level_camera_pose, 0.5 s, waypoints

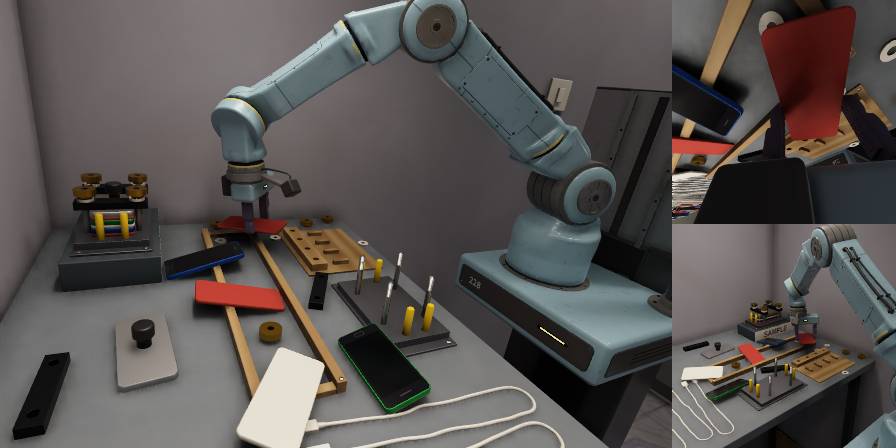R -129 268 675, 10 99 3, 23 -5 97, 57. Camera 318, 4 34 94, 99 -11 0
R468567419510599503523495597057

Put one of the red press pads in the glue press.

R501554390504600499571497570048
